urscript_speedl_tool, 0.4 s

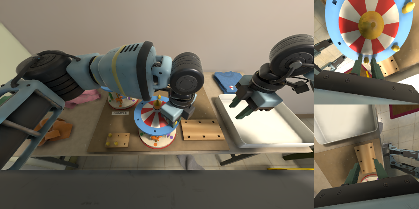R 299 322 228, 0 100 0, 1 0 -100, 43. L 67 347 196, 2 100 -1, 71 -1 71, 25. Base. Head 0 51. Camera 535, 0 78 62, 100 0 0

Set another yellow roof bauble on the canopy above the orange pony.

speedl(in_tool([0.000, 0.000, 0.000, 0.00, 0.00, 0.00]), a=5) # right
rq_move(156) # right
speedl(in_tool([0.004, -0.003, -0.056, 0.00, 0.00, 0.00]), a=5) # left
rq_move(196) # left
set_base([0.000, 0.000, 0.000])
set_head([0.00, 0.00])
